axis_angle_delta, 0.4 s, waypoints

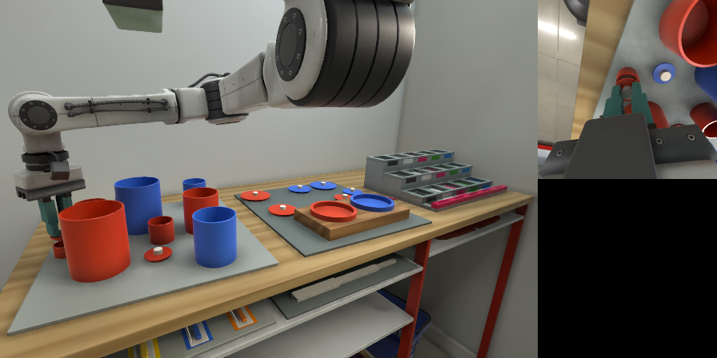R 686 386 69, 0 0 -100, 62 -78 0, 16. Base. Camera 58 180 316, 90 -34 -26, -35 -94 2

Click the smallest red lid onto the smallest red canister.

position: 0.0 -0.1 -2.5; gripper: 0.0
base: 0.0 0.0 0.0
